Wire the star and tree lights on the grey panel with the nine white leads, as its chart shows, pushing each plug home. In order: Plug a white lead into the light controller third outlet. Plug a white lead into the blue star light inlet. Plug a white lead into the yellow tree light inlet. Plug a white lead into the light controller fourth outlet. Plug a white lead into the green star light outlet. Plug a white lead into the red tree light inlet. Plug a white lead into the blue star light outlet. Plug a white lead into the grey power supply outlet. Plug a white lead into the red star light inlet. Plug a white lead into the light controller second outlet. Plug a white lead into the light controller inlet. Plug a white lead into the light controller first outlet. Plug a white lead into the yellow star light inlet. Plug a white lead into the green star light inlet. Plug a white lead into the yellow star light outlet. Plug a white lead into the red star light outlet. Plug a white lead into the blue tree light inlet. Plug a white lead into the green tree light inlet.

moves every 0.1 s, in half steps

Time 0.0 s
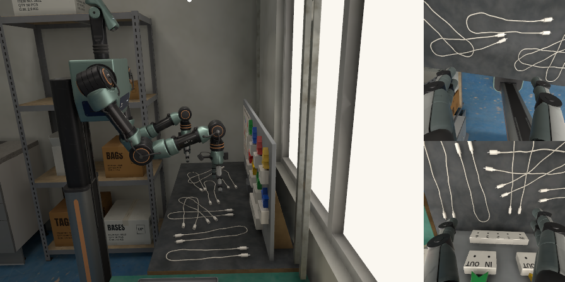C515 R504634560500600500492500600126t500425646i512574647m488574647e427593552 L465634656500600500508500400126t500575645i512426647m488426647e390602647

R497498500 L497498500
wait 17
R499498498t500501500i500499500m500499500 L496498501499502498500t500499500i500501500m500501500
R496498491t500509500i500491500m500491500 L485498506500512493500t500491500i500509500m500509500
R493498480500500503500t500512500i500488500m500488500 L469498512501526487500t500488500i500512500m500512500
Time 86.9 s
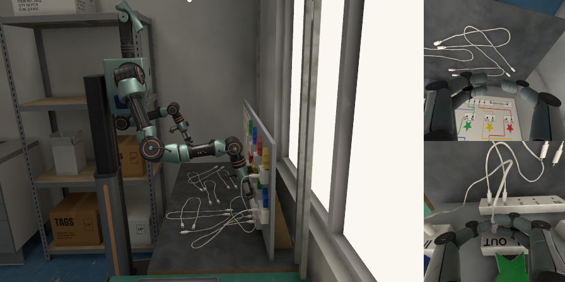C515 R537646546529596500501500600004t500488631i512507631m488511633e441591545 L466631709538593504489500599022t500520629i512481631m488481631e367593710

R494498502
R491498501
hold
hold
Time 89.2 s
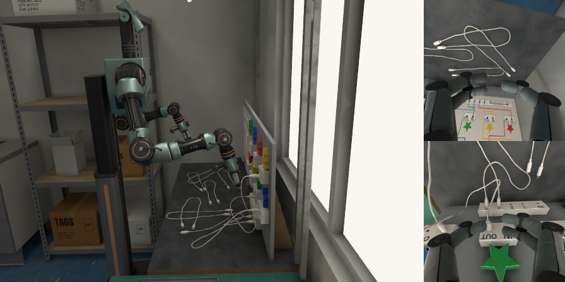C515 R525636551529596500500500600022t500480629i512519630m488519630e431591539 L466631709537593505489500599022t500520629i512481631m488481631e367593710

R461448590
R475454602
R476468604
R469504591
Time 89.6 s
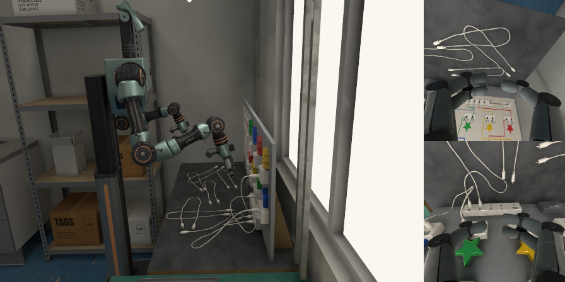C515 R520629572529596500501500600022t500480629i512519630m488519630e429598554 L467631709537593504489500599022t500520629i512481631m488481631e367593710

R463546571
R465580540504502502500
R471600518507502503500
R481612504507502503500
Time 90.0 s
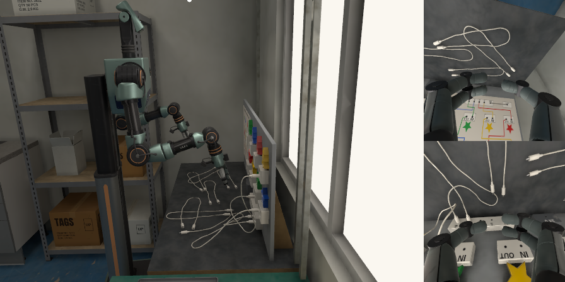C515 R513646580528596502502497600022t500480629i512519630m488519630e420601567 L466631709537593504489500599022t500520629i512481631m488481631e367593710

R487612499508500501500
R492612499508500501500
R494606499507500503500
R498584501
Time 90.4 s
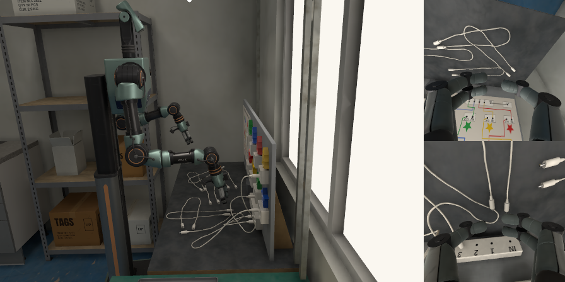C515 R512666580526596507502493600022t500480629i512519630m488519630e418602567 L467631709537593504489500599022t500520629i512481631m488481631e367593710

R498564501
R497532500
R497512500
R497498500502502499500
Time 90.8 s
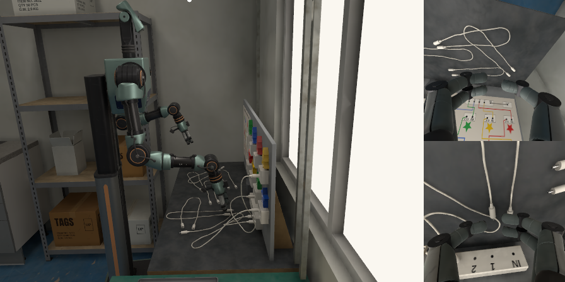C515 R512675580526596507502492600022t500480629i512519630m488519630e420602569 L467631709537593504489500599022t500520629i512481631m488481631e367593710

R497498500
hold
R499502498500498500500
R499518498497494500500
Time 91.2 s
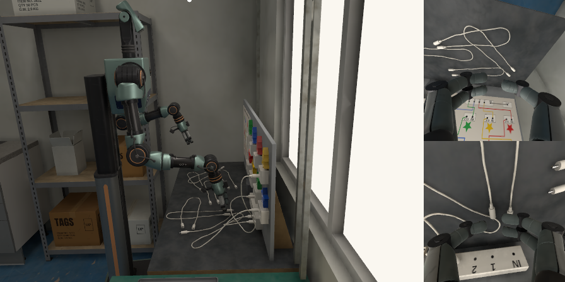C515 R512675580526596508502492600022t500480629i512519630m488519630e420602568 L467631709537593504489500599022t500520629i512481631m488481631e367593710

R500536500497492500500
R500544500499494498500
R500540500
R497530500
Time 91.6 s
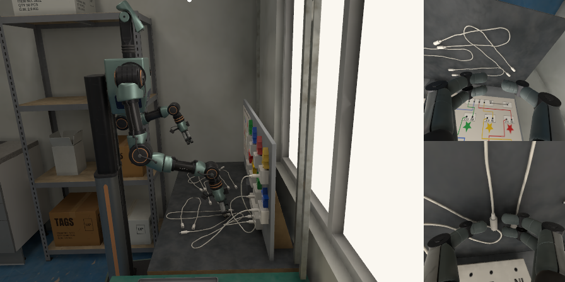C515 R512684580526596508498493600022t500480629i512519630m488519630e422602569 L467631709537593504489500599022t500520629i512481631m488481631e367593710

R497520500500500500500
hold
hold
Rt500504500i500497501m500496500
Rt500505500i500496501m500495500
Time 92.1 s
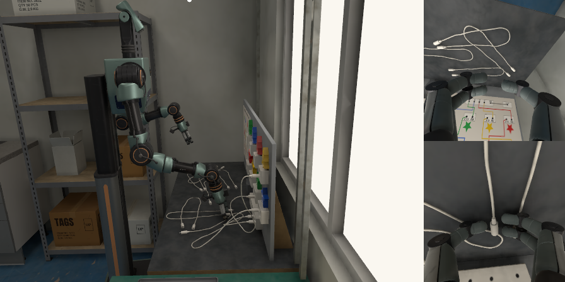C515 R512686580526596508498493600021t500480629i512519630m488519630e423601570 L467631709537593504489500599022t500520629i512481631m488481631e367593710

hold
Rt500503500i500495500m500495500
Rt500503500i500495500m500495500
Rt500503500i500495500m500495500
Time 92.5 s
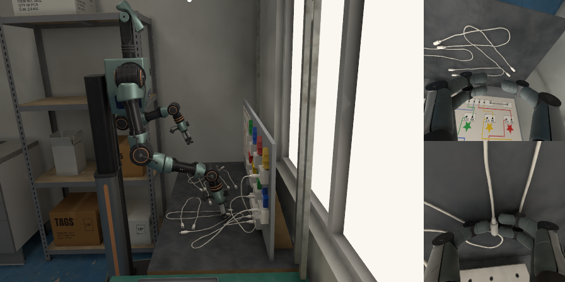C515 R512686580526596508498493600011t500485630i512513630m488513630e423601570 L467631709537593504489500599022t500520629i512481631m488481631e367593710

Rt500503500i500496500m500495500
Rt500499500i500496501m500501500
Ri500496501m500501500
Rt500503498i500498499m500496498
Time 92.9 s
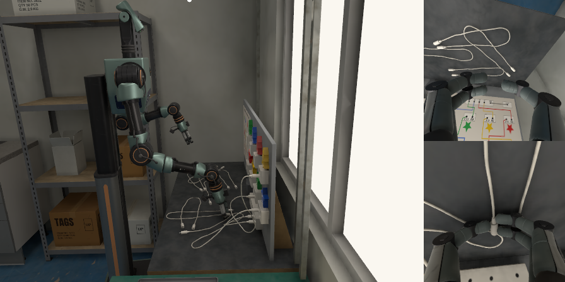C515 R512686580526596508498493600008t500485630i512509630m488512631e423601570 L467631709537593504489500599022t500520629i512481631m488481631e367593710

Rt500512493i500493496m500490495
Rt500519487i500489492m500485491
Rt500520486i500486491m500483490
R500492500
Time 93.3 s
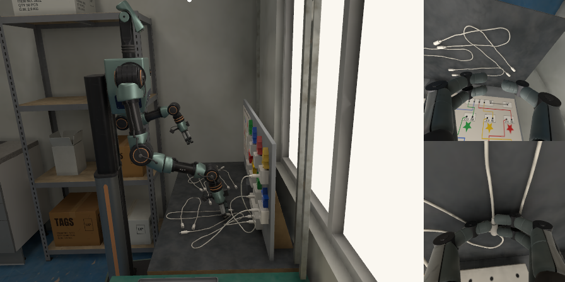C515 R512686580526596508498493600005t500487629i512508629m488511630e423601570 L467631709537593504489500599022t500520629i512481631m488481631e367593710

R500484500m500482489
R500472500t500519486i500487492m500482490
R498464501t500516489i500489494m500485492
R498458501t500515490i500490495
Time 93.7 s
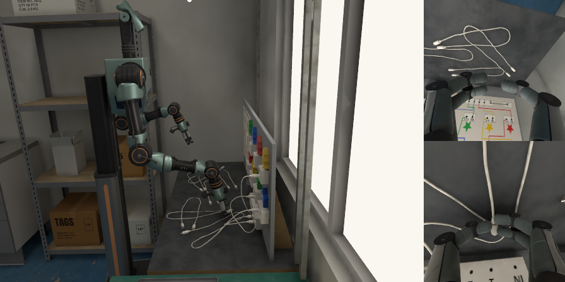C515 R512681580526596508498493600004t500488630i512508630m488511631e421602569 L467631709537593504489500599022t500520629i512481631m488481631e367593710

R497462500i500490494
R499474498
hold
hold
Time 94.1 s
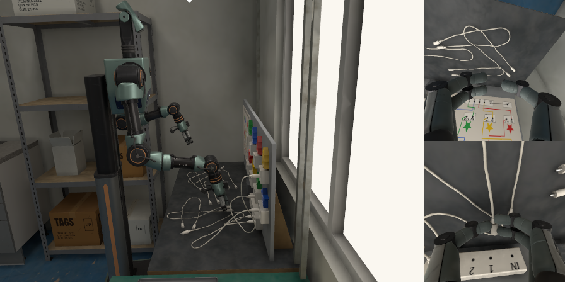C515 R512676580526596508498493600004t500488630i512507630m488511631e420602568 L467631709537593504489500599022t500520629i512481631m488481631e367593710

hold
hold
hold
hold
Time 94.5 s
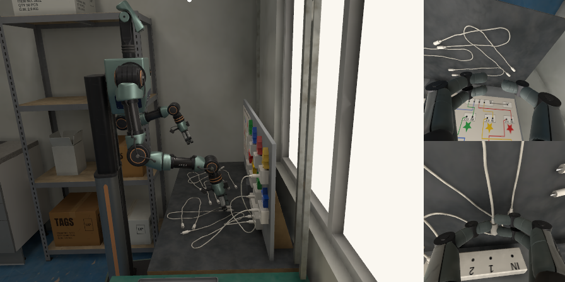C515 R512676580526596508498493600004t500488630i512507630m488511631e420602568 L467631709537593504489500599022t500520629i512481631m488481631e367593710

R470492499
R441486500
R413478499
R405466495
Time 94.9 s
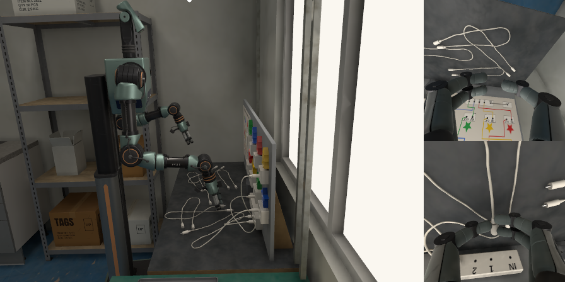C515 R503673580526596508498493600004t500488630i512507630m488511631e410601567 L467631709537593504489500599022t500520629i512481631m488481631e367593710

R406450486t500516488i500489493m500484491
R419434480t500518487i500487492m500483490
R439420470t500520485i500486491m500481489
R457410464498500501500t500521484i500485490m500481488
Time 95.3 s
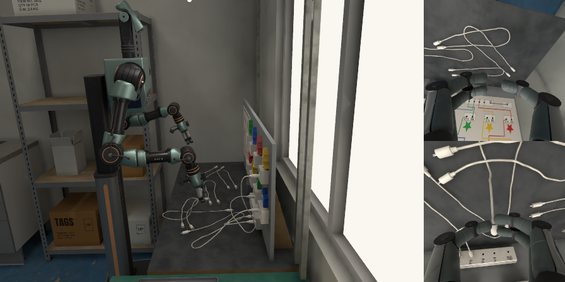C515 R486661576526596507498493600004t500488630i512507630m488511631e393597558 L466631709537593504489500599022t500520629i512481631m488481631e367593710

R471404459
R484404460497502502500m500480488
R495402459495502504500
R506400461495502504500
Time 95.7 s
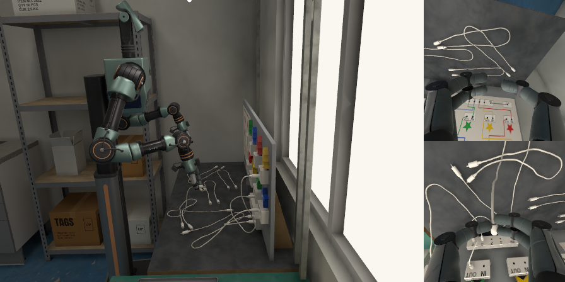C515 R482641568526597505499495600004t500488630i512507630m488511632e393587536 L466631709537593504489500599022t500520629i512481631m488481631e367593710

R516402461496502508500
R525402460497502512500
R538404460495502514500
R546410462495502511500
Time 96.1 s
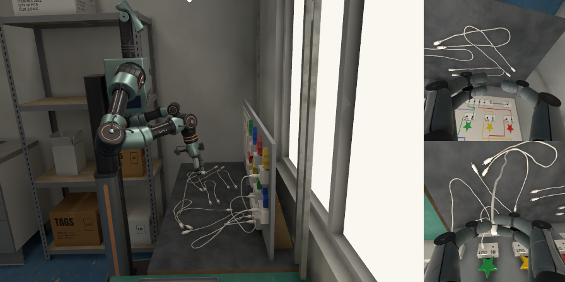C515 R487621560519598501501498600004t500488630i512507630m488511632e412568512 L467631709537593504489500599022t500520629i512481631m488481631e367593710

R559420465497502507500
R574432469t500519486i500487492m500482489
R590454477499500496500t500516489i500489494m500485491
R598478486499500491500t500517488i500489493m500484491
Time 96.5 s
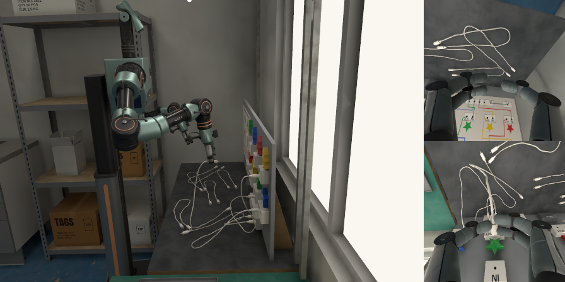C515 R501608553517599500502499600004t500488630i512507630m488511632e426566511 L467631709537593504489500599022t500520629i512481631m488481631e367593710

R601498494499500488500t500519486i500487491m500482489
R600510499499500486500t500521484i500486490m500481488
R586514500498500487500i500485490m500480488
R564510500
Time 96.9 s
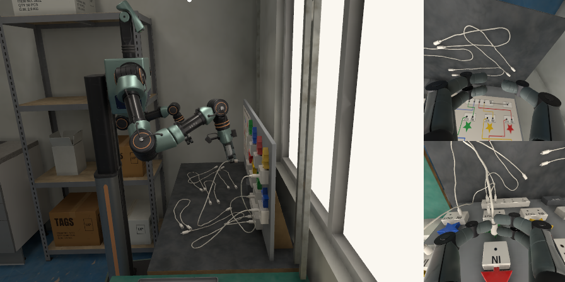C515 R520609552523597501501499600004t500488630i512507630m488511632e437581528 L467631709537593505489500599022t500520629i512481631m488481631e367593710

R534504500
R510500500m500481488
Rt500518487i500488492m500483490
R497500500t500516488i500489493m500484491
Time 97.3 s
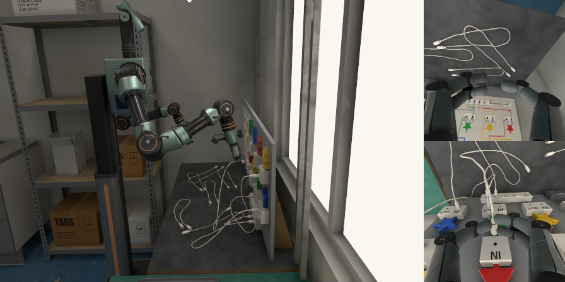C515 R526610552525597500501500600004t500488631i512507630m488511632e441584532 L467631709537593504489500599022t500520629i512481631m488481631e367593710

hold
hold
hold
hold
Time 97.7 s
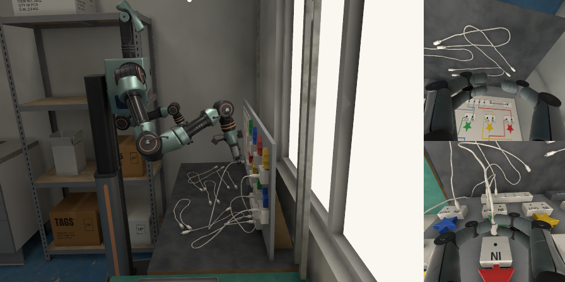C515 R527610552526597500502500600004t500488631i512507630m488511632e441584533 L467631709537593504489500599022t500520629i512481631m488481631e367593710

R508496501499502496500
R521494502
R528494502499502496500
R527496500
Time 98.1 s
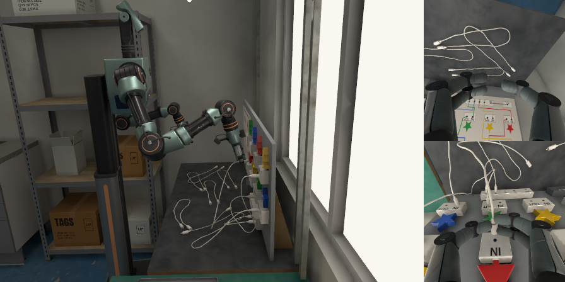C515 R530609552528596499503500600004t500488631i512507630m488511632e443584535 L466631709537593504489500599022t500520629i512481631m488481631e367593710

R520498500
R513498501
R510496500
R508496501
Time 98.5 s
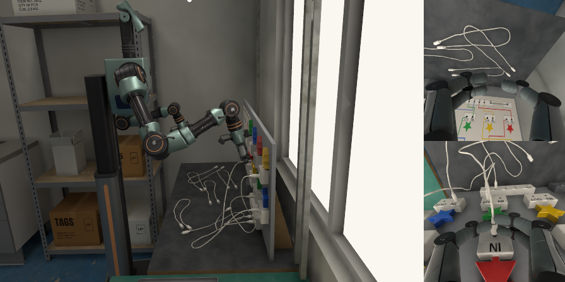C515 R534609552528596499503500600004t500488631i512507630m488511632e446585538 L467631709537593504489500599022t500520629i512481631m488481631e367593710

R511496502
R514494499t500517488i500488493
R517494500t500519486i500487492m500482489
R518494502t500521484i500485490m500481487
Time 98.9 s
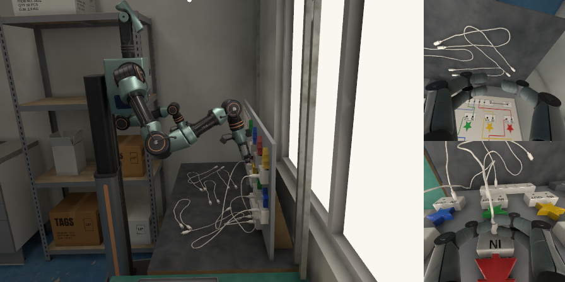C515 R536609552528596499503500600004t500488631i512507630m488511632e448585540 L466631709538593504489500599022t500520629i512481631m488481631e367593710

R518496502t500522483m500480487
R518496502
R516496501
hold
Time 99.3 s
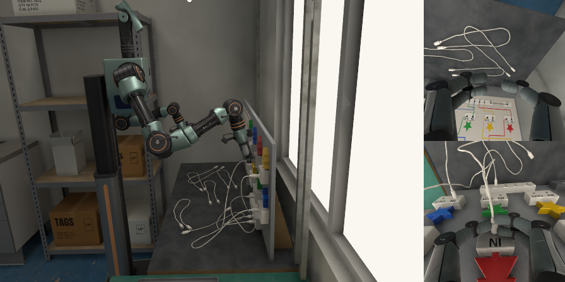C515 R537609552527596499503500600004t500488631i512507630m488511632e450585541 L466631709538593504489500599022t500520629i512481631m488481631e367593710

hold
hold
hold
R506498501
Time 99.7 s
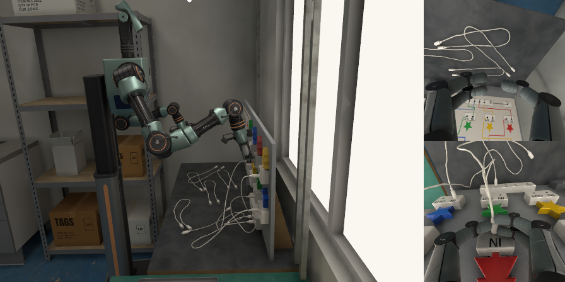C515 R537609552527596499503500600004t500488631i512507630m488511632e450585541 L466631709538593504489500599022t500520629i512481631m488481631e367593710

R498498501
R493500500
R491500501
hold
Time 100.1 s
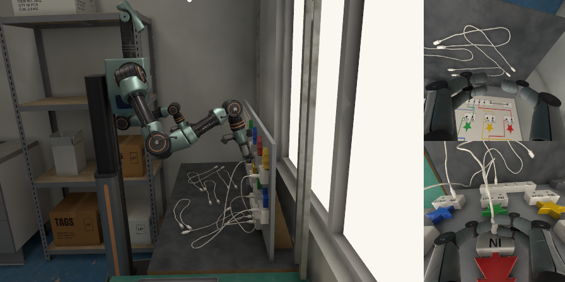C515 R537609552529596499503500600004t500488631i512507630m488511632e448585539 L467631709537593504489500599022t500520629i512481631m488481631e367593710

hold
R496498501
R498498501
Rt500515489i500491493m500486491
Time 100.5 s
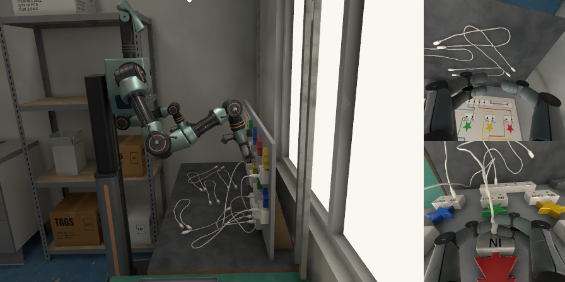C515 R537609552528596499503500600004t500488631i512507630m488511632e448585539 L467631709537593504489500599022t500520629i512481631m488481631e367593710

Rt500503496i500503498m500498496
Rt500494498i500511500m500507498
Rt500492499i500512500m500509498
Rt500491500i500511501m500509499
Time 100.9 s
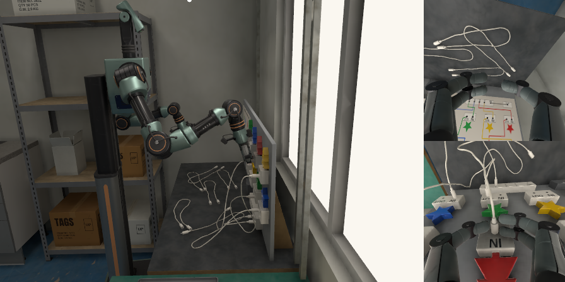C515 R537609552528596499503500600017t500482629i512517630m488517630e448585540 L467631709537593504489500599022t500520629i512481631m488481631e367593710

Rt500495501i500505501m500504501
Rt500499501i500501501
Ri500499500
Rt500501500
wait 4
R497496500
hold
hold
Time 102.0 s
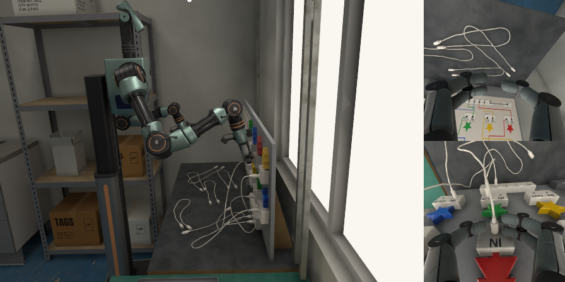C515 R537609552528596499503500600022t500480630i512519630m488519631e448585539 L467631709537593504489500599022t500520629i512481631m488481631e367593710

hold
R477482502
R451466501
R421460500
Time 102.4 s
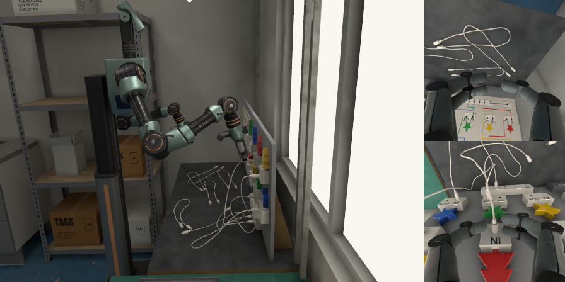C515 R533606552528596499503500600022t500480630i512519630m488519631e446584536 L467631709537593504489500599022t500520629i512481631m488481631e367593710

R400466501
R393478506
R397490510
R402506524
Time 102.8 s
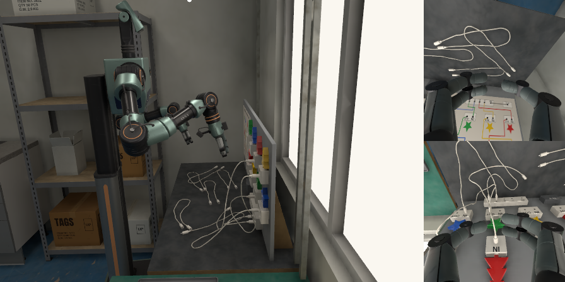C515 R510601553529596498503501600022t500480630i512519630m488519631e431571516 L466631709537593504489500599022t500520629i512481631m488481631e367593710

R402526541
R415540554502498503500
R435546554502498506500
R453546551502500506500
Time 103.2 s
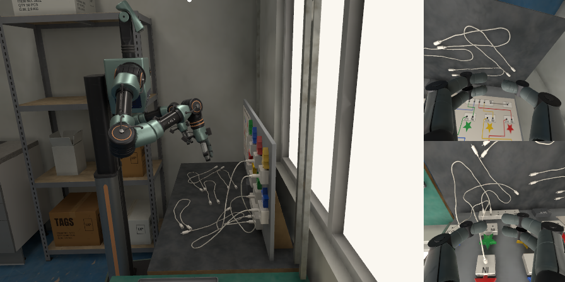C515 R495610563527596499502500600022t500480630i512519630m488519631e420571514 L466631709537593504489500599022t500520629i512481631m488481631e367593710

R457548550500500507500
R457548553500500510500
R459550552500500510500
R458554555
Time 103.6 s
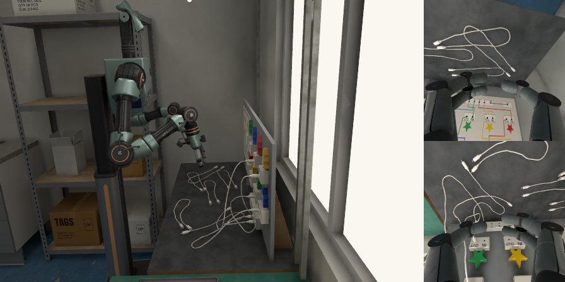C515 R487620573521598500502500600022t500480630i512519630m488519631e409594542 L467631709537593504489500599022t500520629i512481631m488481631e367593710

R456562559499500498500
R460570561500494490500
R469584557500482480500
R488596548501470474500
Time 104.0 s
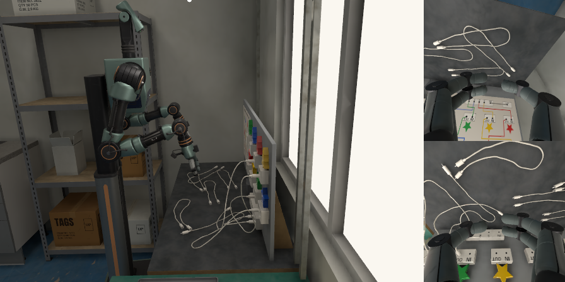C515 R480636586529596502494499600022t500480630i512519630m488519631e388598575 L466631709537593504489500599022t500520629i512481631m488481631e367593710

R509606536501458474500
R532610524503448480500
R549604514503444493500
R567598508499442506500
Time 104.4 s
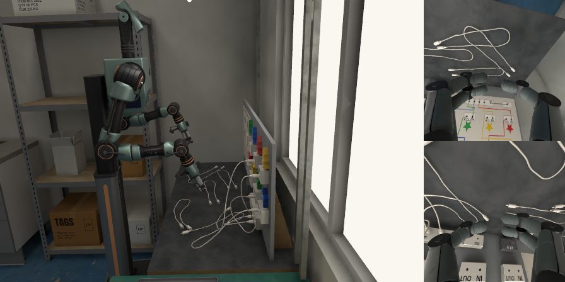C515 R487658591534593515459500591022t500480630i512519630m488519631e386597574 L466631709537593504489500599022t500520629i512481631m488481631e367593710

R582586508493446515500
R593572507489450515500
R598554506491460511500
R597538502495470506500
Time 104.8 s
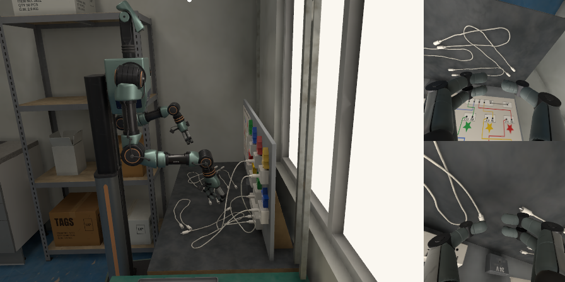C515 R506672593520596518432500573022t500480630i512519630m488519631e413602573 L467631709537593504489500599022t500520629i512481631m488481631e367593710

R578522498
R555512497
R523504498
R504498499499500498500
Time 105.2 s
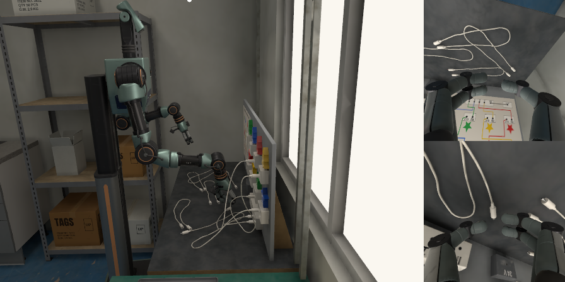C515 R515675592518597519429500571022t500480630i512519630m488519631e427601574 L467631709537593504489500599022t500520629i512481631m488481631e367593710

hold
hold
R500520500500498500500
R500540500500496500500
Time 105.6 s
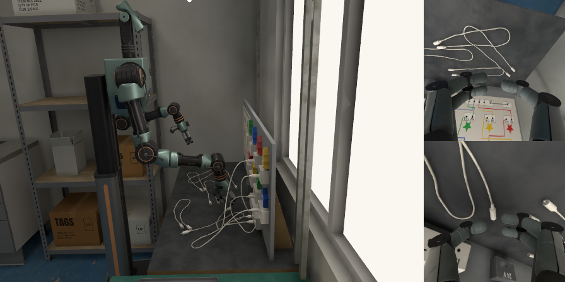C515 R515677592518597519428500570022t500480630i512519630m488519631e427601574 L467631709537593504489500599022t500520629i512481631m488481631e367593710

R500548500
R500544500500498500500
R497530500
R497516500
